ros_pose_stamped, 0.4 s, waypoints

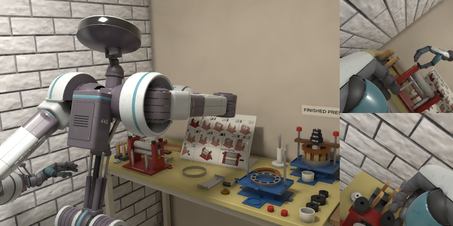R 568 260 180, 0 0 -100, 18 98 0, 29, tips 21 33 153, 34 83 155, 9 82 154. L 135 369 83, 46 -89 -5, -89 -46 -3, 60, tips 21 -18 153, 30 -98 155, 6 -98 154. Base. Camera -933 -864 675, 84 50 -20, 51 -86 -5
right_pose: {position: {x: 0.5681, y: 0.2598, z: 0.1798}, orientation: {x: -0.090, y: -0.996, z: 0.002, w: 0.002}}
right_gripper: {position: 0.0290}
right_thumb: {thumb_x: 0.0210, thumb_y: 0.0333, thumb_z: 0.1533}
right_index: {index_x: 0.0339, index_y: 0.0834, index_z: 0.1547}
right_middle: {middle_x: 0.0090, middle_y: 0.0821, middle_z: 0.1542}
left_pose: {position: {x: 0.1355, y: 0.3685, z: 0.0826}, orientation: {x: 0.611, y: -0.387, z: 0.596, w: 0.349}}
left_gripper: {position: 0.0598}
left_thumb: {thumb_x: 0.0215, thumb_y: -0.0179, thumb_z: 0.1534}
left_index: {index_x: 0.0297, index_y: -0.0983, index_z: 0.1548}
left_middle: {middle_x: 0.0059, middle_y: -0.0980, middle_z: 0.1545}
base: {forward: 0.0000, left: 0.0000, turn_left: 0.000}

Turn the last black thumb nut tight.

right_pose: {position: {x: 0.5310, y: 0.2555, z: 0.1802}, orientation: {x: -0.090, y: -0.996, z: 0.002, w: 0.000}}
right_gripper: {position: 0.0292}
right_thumb: {thumb_x: 0.0212, thumb_y: 0.0329, thumb_z: 0.1533}
right_index: {index_x: 0.0337, index_y: 0.0822, index_z: 0.1546}
right_middle: {middle_x: 0.0089, middle_y: 0.0824, middle_z: 0.1544}
left_pose: {position: {x: 0.1356, y: 0.3695, z: 0.0821}, orientation: {x: 0.610, y: -0.387, z: 0.596, w: 0.350}}
left_thumb: {thumb_x: 0.0215, thumb_y: -0.0182, thumb_z: 0.1534}
left_index: {index_x: 0.0297, index_y: -0.0985, index_z: 0.1548}
left_middle: {middle_x: 0.0059, middle_y: -0.0979, middle_z: 0.1545}
base: {forward: 0.0004, left: -0.0001, turn_left: -0.001}
